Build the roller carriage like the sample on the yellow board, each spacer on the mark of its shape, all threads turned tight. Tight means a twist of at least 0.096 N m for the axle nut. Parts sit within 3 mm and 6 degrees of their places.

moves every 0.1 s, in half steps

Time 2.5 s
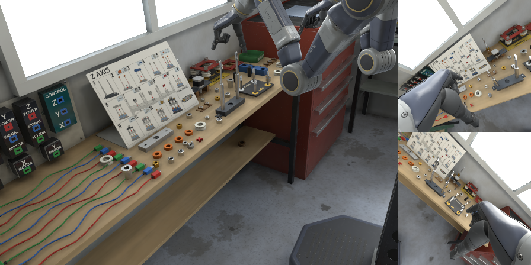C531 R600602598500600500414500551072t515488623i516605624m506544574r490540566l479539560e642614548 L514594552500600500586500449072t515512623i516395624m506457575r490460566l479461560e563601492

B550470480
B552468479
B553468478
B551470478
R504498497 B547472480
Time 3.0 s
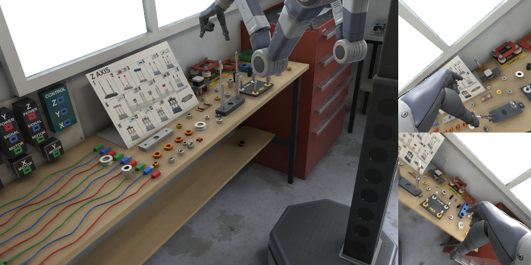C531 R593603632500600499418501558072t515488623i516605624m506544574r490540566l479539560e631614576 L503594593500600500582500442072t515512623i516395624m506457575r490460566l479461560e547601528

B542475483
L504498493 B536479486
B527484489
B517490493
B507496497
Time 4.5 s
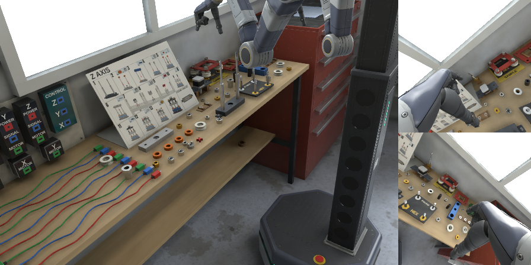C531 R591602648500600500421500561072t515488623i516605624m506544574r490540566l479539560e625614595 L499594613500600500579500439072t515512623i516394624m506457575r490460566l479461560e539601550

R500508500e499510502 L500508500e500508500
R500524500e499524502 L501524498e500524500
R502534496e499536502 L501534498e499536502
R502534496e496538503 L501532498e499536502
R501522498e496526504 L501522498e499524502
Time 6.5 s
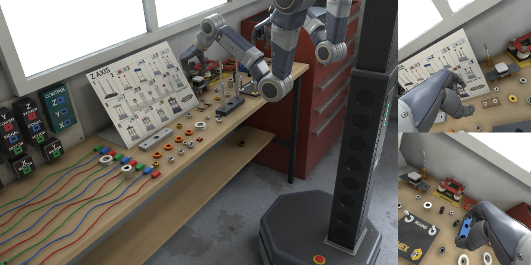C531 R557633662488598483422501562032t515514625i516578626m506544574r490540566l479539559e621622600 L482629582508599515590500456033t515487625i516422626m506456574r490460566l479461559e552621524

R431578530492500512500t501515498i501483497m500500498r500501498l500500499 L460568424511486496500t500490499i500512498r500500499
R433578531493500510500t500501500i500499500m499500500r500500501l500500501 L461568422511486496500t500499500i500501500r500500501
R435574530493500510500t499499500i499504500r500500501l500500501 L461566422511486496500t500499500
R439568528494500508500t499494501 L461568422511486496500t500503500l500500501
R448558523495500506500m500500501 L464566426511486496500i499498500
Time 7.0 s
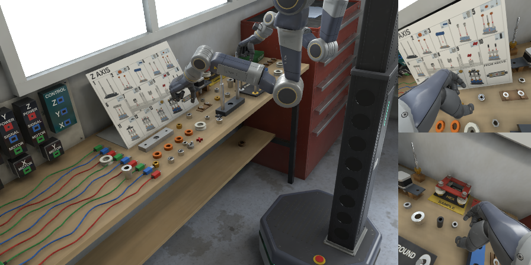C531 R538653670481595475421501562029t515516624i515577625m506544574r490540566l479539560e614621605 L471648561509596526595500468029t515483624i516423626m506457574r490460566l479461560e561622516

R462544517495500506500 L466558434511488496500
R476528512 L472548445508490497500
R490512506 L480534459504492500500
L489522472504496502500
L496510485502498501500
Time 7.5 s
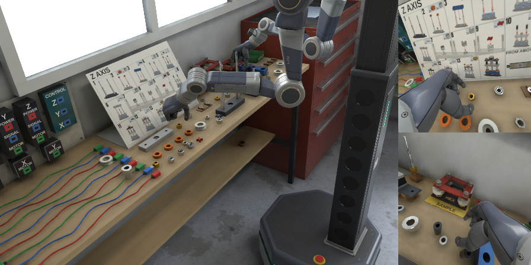C531 R533659672479594473421500562029t515516625i515577625m506544574r490540566l479539560e611620609 L465659550509594533597500475029t515484624i515423625m506457574r490460567l479461560e561622516

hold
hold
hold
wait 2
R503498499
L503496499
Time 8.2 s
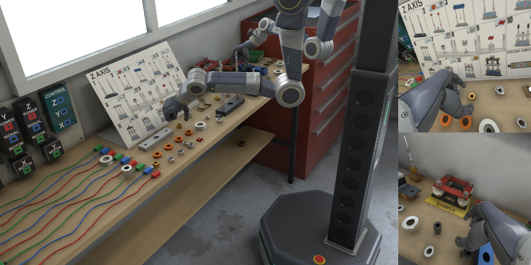C531 R534659672479594473421500562029t515516625i515577625m506544574r490540566l479539560e611620609 L465659550508594533597500476029t515484624i515423625m506457574r490460567l479461560e561622516

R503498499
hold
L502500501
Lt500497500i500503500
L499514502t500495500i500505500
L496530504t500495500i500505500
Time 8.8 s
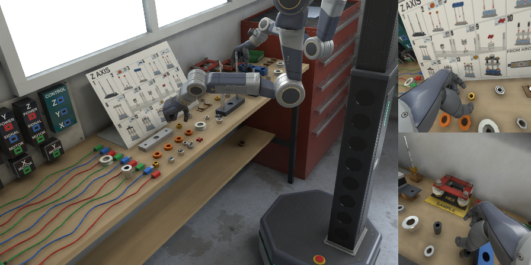C531 R534658672479594473421500562029t515516625i515577625m506544574r490540566l479539560e611620608 L464661550508594533597500475025t515481624i515426625m506457574r490460567l479461560e561622516

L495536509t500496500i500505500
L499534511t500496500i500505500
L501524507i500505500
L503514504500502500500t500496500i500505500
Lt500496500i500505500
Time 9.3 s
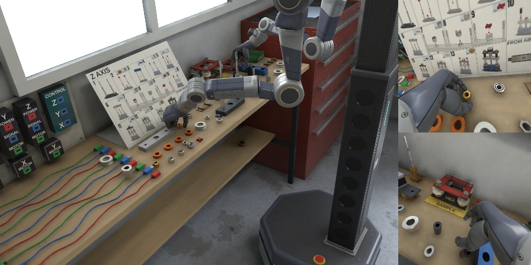C531 R534658672479594473421500562029t515516625i515577625m506544574r490540566l479539560e611620608 L464668552509594533597500474016t515475624i515432626m506457574r490460567l479461560e561622516

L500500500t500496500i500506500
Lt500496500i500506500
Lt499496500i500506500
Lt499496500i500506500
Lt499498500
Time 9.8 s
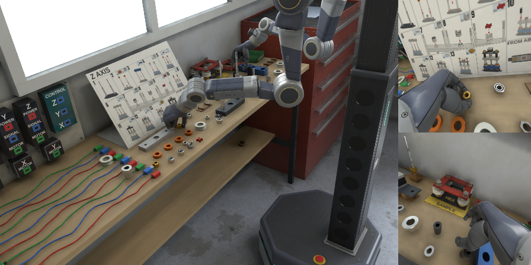C531 R534658672479594473421500562029t515516625i515577625m506544574r490540566l479539560e611620608 L464668552509594533597500475008t515471625i515439626m506457574r490460567l479461560e561622517

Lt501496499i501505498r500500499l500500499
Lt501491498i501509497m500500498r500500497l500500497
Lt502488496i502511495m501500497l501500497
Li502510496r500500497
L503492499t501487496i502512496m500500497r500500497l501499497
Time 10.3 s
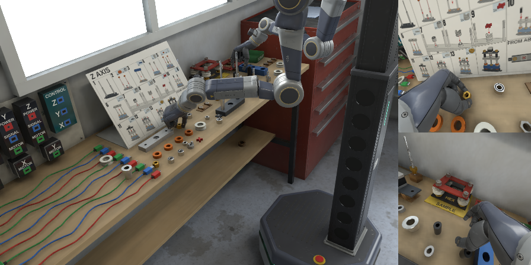C531 R534658672479594473421500562029t515516625i515577625m506544574r490540566l479539560e611620608 L464668552509594533597500475007t515470624i516440625m507456571r490460563l479461557e561622517

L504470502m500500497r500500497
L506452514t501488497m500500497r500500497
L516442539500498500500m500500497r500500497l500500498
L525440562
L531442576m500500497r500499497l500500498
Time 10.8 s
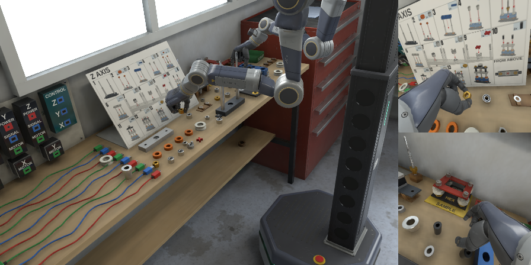C531 R534658672479594473421500562029t515516625i515577625m506544574r490540566l479539560e611620608 L468654563508594533597500476007t515470624i516441625m506456567r490460559l479460553e561622516

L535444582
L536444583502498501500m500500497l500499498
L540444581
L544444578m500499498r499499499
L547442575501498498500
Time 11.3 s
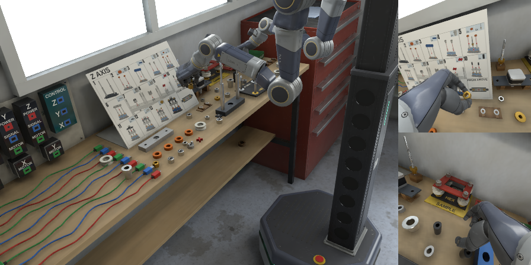C531 R534658672479594473421500562029t515516625i515577625m506544574r490540566l479539560e611620608 L478639586508594533597500477007t515470624i516441625m507455563r490459557l478459551e559622518

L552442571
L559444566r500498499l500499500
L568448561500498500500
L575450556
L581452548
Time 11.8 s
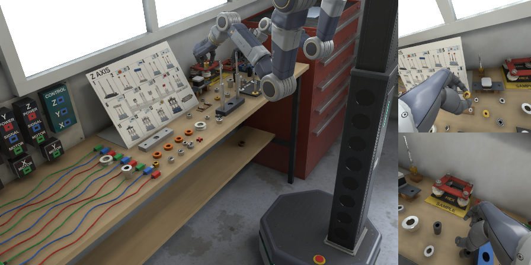C531 R534658672479594473421500562029t515516625i515577625m506544574r490540566l479539560e611620608 L497624603507594533598500479008t515470624i516440625m507455563r490457556l478458551e554621525

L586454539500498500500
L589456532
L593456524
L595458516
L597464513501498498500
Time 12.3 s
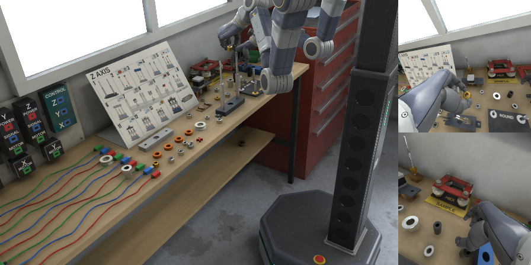C531 R534658672479594473421500562029t515516625i515577625m506544574r490540566l479539560e611620608 L522612611506594534598500480008t515470624i516440625m507455563r490457556l478458551e554619532

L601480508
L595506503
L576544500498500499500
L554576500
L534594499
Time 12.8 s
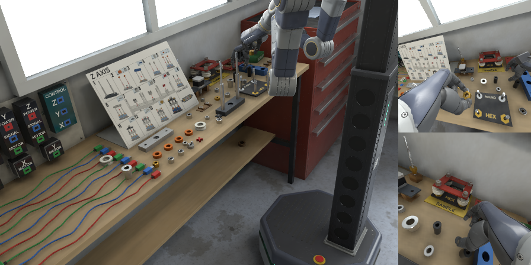C531 R534658672479594473421500562029t515516625i515577625m506544574r490540566l479539560e611620608 L543623612506594533598500481008t515470624i516440625m507455563r490457556l478458551e558621529

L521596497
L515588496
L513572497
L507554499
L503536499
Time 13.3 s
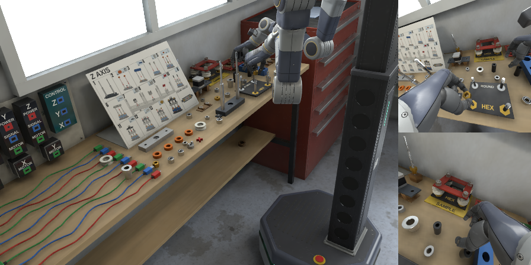C531 R534658672479594473421500562029t515516625i515577625m506544574r490540566l479539560e611620609 L546643612507594533598500481008t515470624i516440625m507455563r490457556l478458551e560622516

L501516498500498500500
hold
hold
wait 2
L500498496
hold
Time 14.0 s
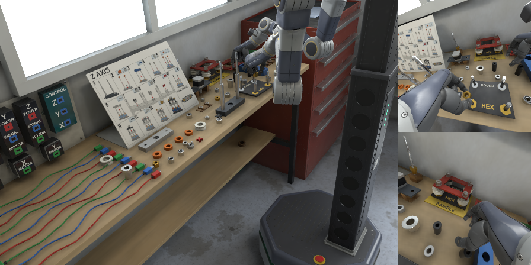C531 R534658672479594473421500562029t515516625i515577625m506544574r490540566l479539560e611620608 L546644612506594533598500482008t515470624i516440625m507455563r490457556l478458551e560622516

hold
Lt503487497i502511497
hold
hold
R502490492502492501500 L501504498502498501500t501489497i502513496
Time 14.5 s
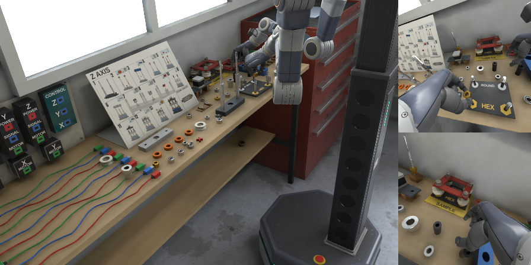C531 R534658672479594473421500561029t515516625i515577625m506544574r490540566l479539560e611620608 L546644612506594534598500482007t517469624i516439626m507455563r490457556l478458551e560622516

R505482487503482499500 L500510500502496501500
R505478476504474496500 L501512498500496500500
R506476465507466495500 L501510498
R510480454509462496500 L501510498
R513486448511460496500 L501510498
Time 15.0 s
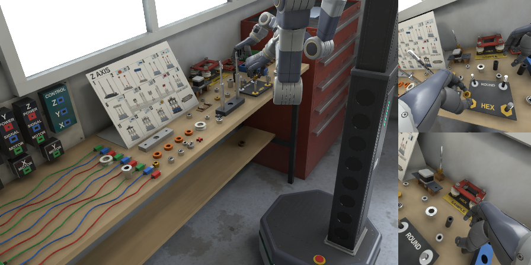C531 R536653663491596475406500535029t515516625i515577625m506544574r490540566l479539560e611620609 L546648612505594534599500484007t517470624i516440626m507455563r490457556l478458551e560622515

R513496448511458496500 L501514498
R511504452508460497500 L502520496
R508510462507466499500 L501526498
R505516473507470499500 L501532498
R502520483504476500500 L501536498
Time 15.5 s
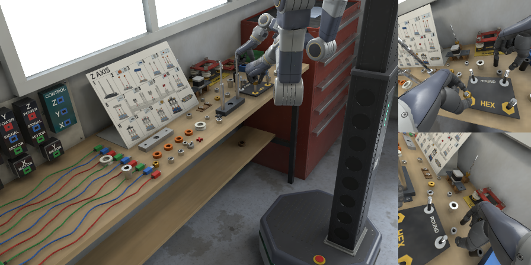C531 R539656653500598482400500502029t515516625i515577625m506544574r490540566l479539560e613620607 L546655612505594534599500484007t516470624i516440626m507455563r490457556l478458551e560622514

R500518491503484499500 L501538498
R500510496502492501500 L501536498
R501502498 L501532498
L501522498
L501510498
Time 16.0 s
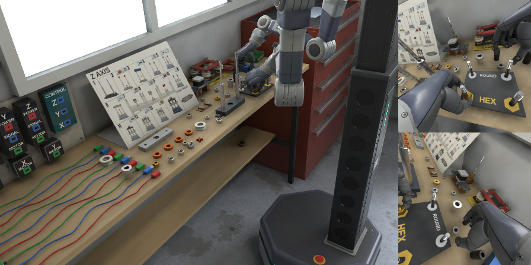C531 R539658652500598482400499496029t515516625i515577625m506544574r490540566l479539560e613620608 L546664612505594534599500484007t516470624i516440626m507455563r490457556l478458551e560622512

hold
hold
hold
R500516496t500507500i500495500
R499532493
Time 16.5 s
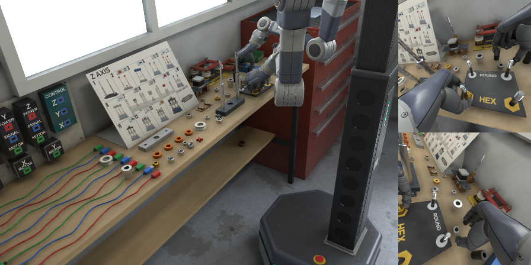C531 R538661652500598482400499496025t515519625i515575625m506544574r490540566l479539560e613620608 L546664612505594534599500484007t516470624i516440626m507455563r490457556l478458551e560622512

R500538491
R502536492t500503500i500496500
R501526494t501508498i501493499m500500499r500500499l500500499
R504528493t501517495i502483496m500500497r500500497l501500497
R505528494t502523493i503478494
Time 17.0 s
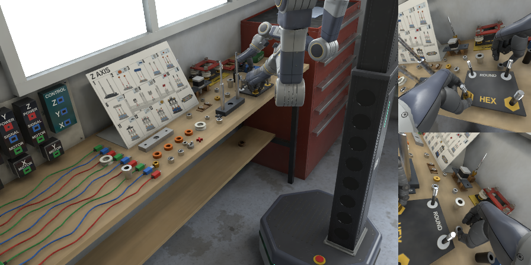C531 R537664651497599484400496497003t516534622i517561623m506543571r490540564l479539558e614620607 L546663612505594534599500484007t516470624i516440626m507455563r490457556l478458551e560622512

Rt499494501i499504501m500501502r500500501l500500501
R507528495t499486504m501500503l500500502
hold
Ri499505501m500501504
R507526495t500497500i500503500 Lt500491498i501511497
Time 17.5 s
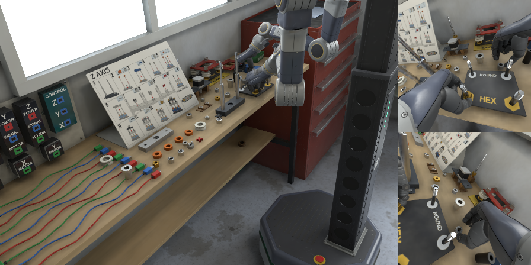C531 R537664652496599485400495497016t515524624i515570625m506542573r490540566l479539559e615621606 L546663612505594534599500484007t516470624i516440626m507455563r490457556l478458551e560622512

R507512495t500494500i500506500m500502503 L497502501t500497499i500504499
R505494494m500502503 L497500501t500501500i500499500
R504474496m500502502 L500482500t500502500i500498500
R503456499498500495500 L502458496t500502500i500496500
R502458501499510497500m500500499 L505444482t501503500i500495500
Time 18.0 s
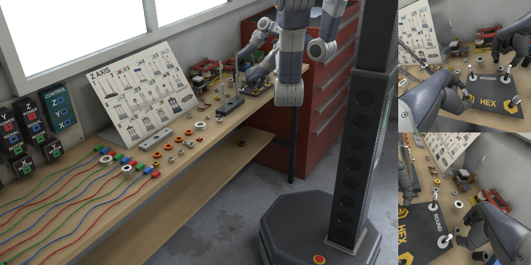C531 R538658651500599483400500498026t515519624i515575625m506545577r490540566l479539559e614621607 L546658612505594534599500484012t516473624i516437626m507455563r490457556l478458551e560622512

R502470501500522500500m500499498 L506444465t500510500i500488500m500499503r500500503l500500502
R501476503500534500500 L506452438t499518500i499482499m500500505r500502506l501502505
R496478507500542500500 L502464416t499522500i499477499m500500506r500501504l501503505
R494480508500546500500 L485480405497500501500t499514500m500500506r500502505l501502505
R494482504500548500500 L465496406i500492500m500501505r500501504l500500503
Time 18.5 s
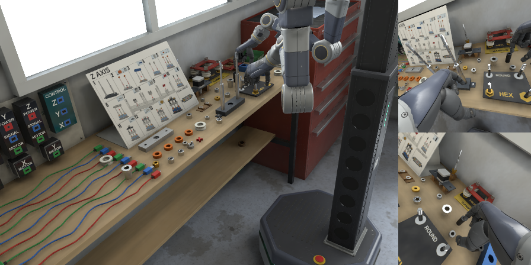C531 R537652653494598484406500534026t515518624i515575625m506544575r490540566l479539559e618621603 L544648591505594533599500484047t515495625i515411625m507455570r490459562l479461557e563620496

R492488498500548500500 L454506409m500501504r500502503l500500502e521466401
R496494496500550500500 L446510412m500501503r500500502l500500502e521460405
R499498493500550500500 L438512419r500500502e524458420
R500500491500548500500 L430514426e527460437
R504504493500550500500 L422516436e522468457
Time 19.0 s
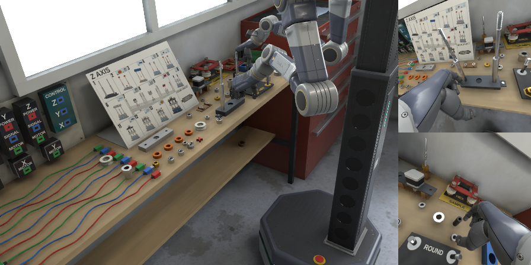C531 R536651652487599488432500573026t515518624i515575625m506544575r490540566l479539559e623622598 L527651569506594533599500484047t515496625i515411626m507456574r490460566l478461560e570609473

R507506495500550500500 L416516444e514478473
R510510494500550500500 L415516446500498500500e506484483
R512512495500550500500 L415514446e498490486
R513514493500550500500 L415514446502498501500e488494489
R514516494500548500500 L413514450e478496491
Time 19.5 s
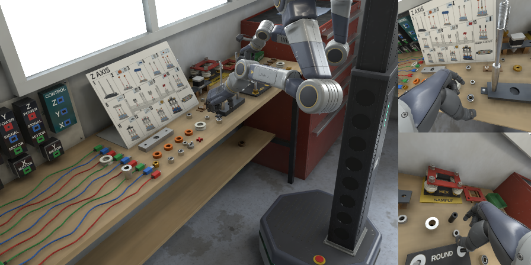C531 R539655651484599496473500596026t515518624i515575625m506544575r490540566l479539559e625622597 L502656554506594533599499485047t515496625i515411626m507456574r490460566l478461560e570605467

R512516495499544502500 L420514455e471498495
R511514496499540502500 L429512462e470500496
R510510498500534500500 L443508471e472500497
R508508497500524500500 L459504479501498503500e479498498
R505504498500514500500 L479502487
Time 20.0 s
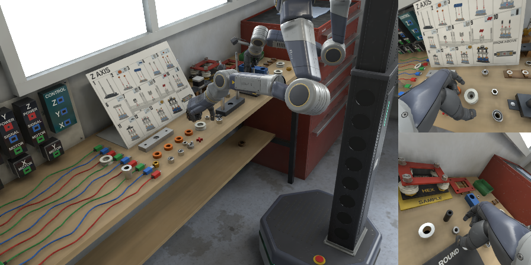C531 R541658650483598501504499600026t515518624i515575625m506544575r490540566l479539559e623622598 L486659546505594534599500486047t515495625i515411626m507456574r490460566l478461560e562604466

L496500496500498500500
hold
hold
hold
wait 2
L504500500
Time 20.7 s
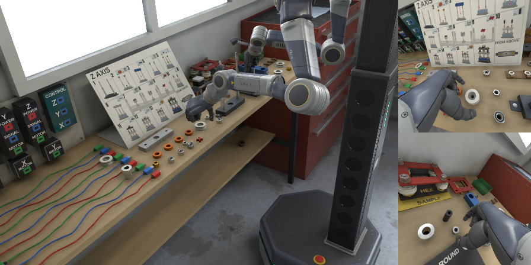C531 R541658650483599502505499600026t515518624i515575625m506544575r490540566l479539559e622622598 L486659546505594534599500486047t515495625i515411626m507456574r490460566l478461560e562604466

hold
R503500499
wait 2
R500516500t500505500i500496500
R499534502
R497538501t500505500i500496500
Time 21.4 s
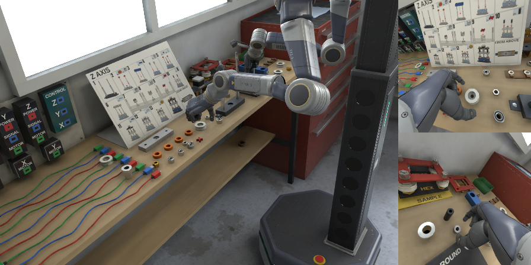C531 R540662650483599501505499600021t515522624i515573625m506544575r490540566l479539559e623622598 L486659546505594534599500486047t515495625i515411626m507456574r490460566l478461560e562604466

R497534501t500504500i500496500
R497524501t500504500i500496500
R498514499t500504500i500496500
R500506500t500504500i500496500
Rt500505500i500496500
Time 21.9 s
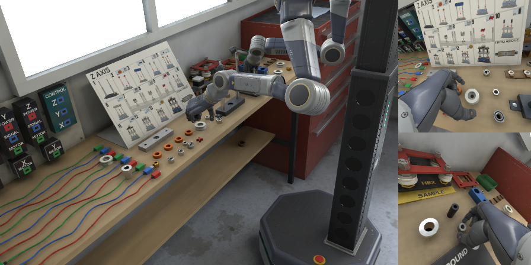C531 R539668651483599501505499600013t515527625i516567625m506544575r490540566l479539559e622622598 L486659546505594534599500486047t515495625i515411626m507456574r490460566l478461560e562604466

Rt500505500i500496500
Rt500504500i500496500
Rt500505500i500496500
Rt500502499i500498499
R503496499t500506498i500494498m500500498r500500499l500500499
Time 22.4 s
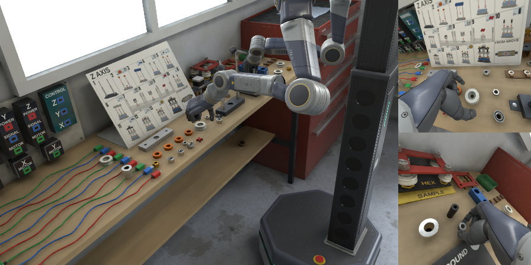C531 R539668651483598502505499600007t515532625i515564626m506544575r490540566l479539559e622622598 L486659546505594534599500486047t515495625i515411626m507456574r490460566l478461560e562604466

R503476499t501510497i501490497m500500497r500500497l501500497
R505452498t501511496m500500497
R513428493500498500500t501511497i502490497m500500497r500500497
R520412488m500500497r500500497l501500498
R530416481498496499500m500500497l500500498
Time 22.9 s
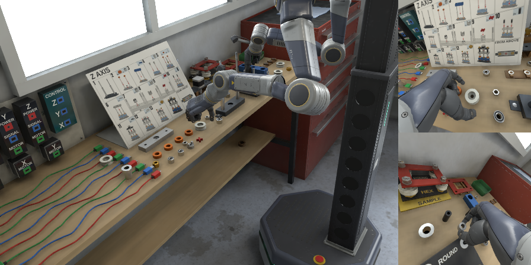C531 R542653649483598502505499600005t515533624i516563625m506544570r490540562l479539556e623622598 L486659546505594534599500486047t515495625i515411626m507456574r490460566l478461560e562604466

R536432478i501490497m500500497r500500497l500500498
R536464478500496500500m500500497r500500497l500500498
R530494480500496500500
R517504488m500500497r500501498l500501498
R506502496
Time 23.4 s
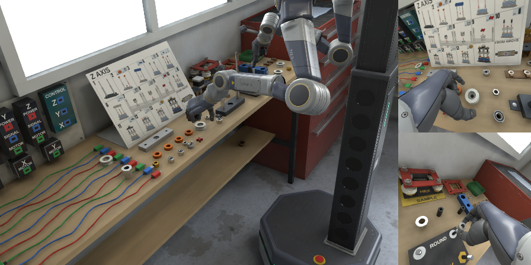C531 R549644644483599500501500600005t515533624i515563625m507544566r491540558l479539553e629622596 L486659546505594534599500486047t515495625i515411626m507456574r490460566l478461560e562604466

Rt500511497m500500497r499501498
hold
Rm500501498r500501499l500501499 L502502501t500497500i500503500
R504506502 L498516504i500504500
R505514503 L494530508t500497500
